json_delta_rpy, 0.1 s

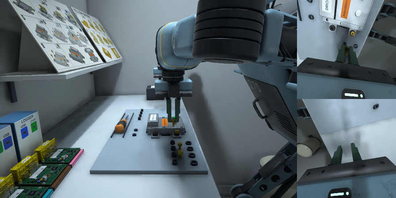R 453 -312 94, 1 0 -100, 100 2 1, 28. L 426 120 93, 0 0 -100, -100 -2 0, 12. Base. Camera 451 759 308, 8 -97 -23, -100 -7 -4

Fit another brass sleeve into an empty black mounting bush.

{"left": {"position": {"x": 16.7, "y": -10.1, "z": 1.8}, "grip": 0.00}}
